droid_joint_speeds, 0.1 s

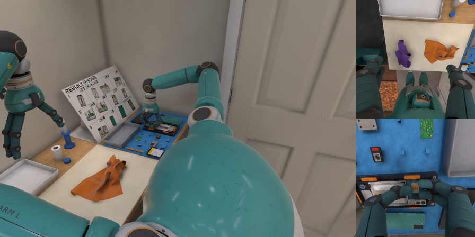R joints 96 106 -91 96 104 -69 9, 434 -528 20, 0 0 -100, 100 0 0, 9, tips 0 -14 130, 12 13 131, -12 13 131. L joints 131 44 -60 81 -71 114 -18, 480 45 313, 0 0 -100, 0 -100 0, 126, tips 0 75 145, 12 -74 147, -12 -74 147. Torso joints 401. Base. Camera -37 379 664, 29 -81 -50, -94 -34 2

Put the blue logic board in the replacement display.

[0.00, 0.00, 0.00, 0.00, 0.00, 0.00, 0.00, 0.90, 0.000, 0.000, 0.000, 0.000, 0.019, -0.001, 0.000, 0.019, -0.001, 0.00, 0.00, 0.00, 0.00, 0.00, 0.00, 0.00, 0.00, 0.000, 0.000, 0.000, 0.000, 0.000, 0.000, 0.000, 0.000, 0.000, 0.000, 0.000, 0.000, 0.00]
